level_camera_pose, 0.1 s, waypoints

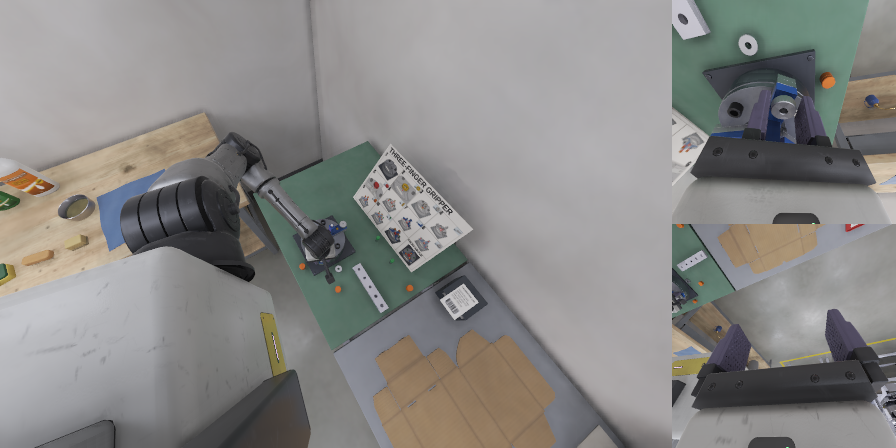R 288 221 -389, 0 100 0, 34 0 -94, 94. L -53 801 223, 0 100 0, -99 0 -16, 33. Base. Head 70 66. Camera 918, 0 91 41, 100 0 0
R572555153500600500534500406094 L487700306500600500401500484033 B500500500 E500500

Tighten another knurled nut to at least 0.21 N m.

L487700306501600500419501441033 B500500499
